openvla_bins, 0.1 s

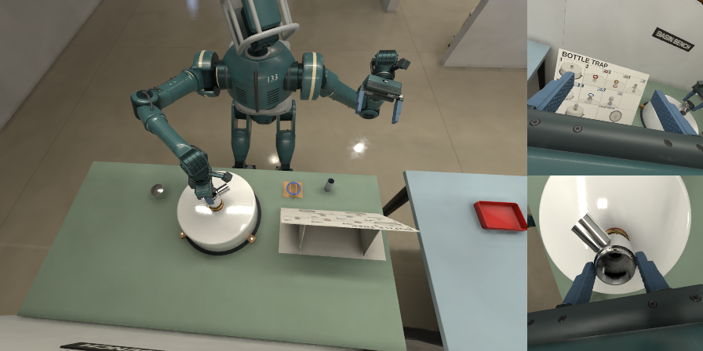R -191 64 855, 3 49 87, 13 86 -48, 57. L 357 -193 754, -25 94 -24, -97 -26 -1, 110. Base. Camera 1736, -3 -48 -87

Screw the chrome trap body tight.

128 128 128 129 148 165 110 128 128 128 128 128 128 255 128 128 128
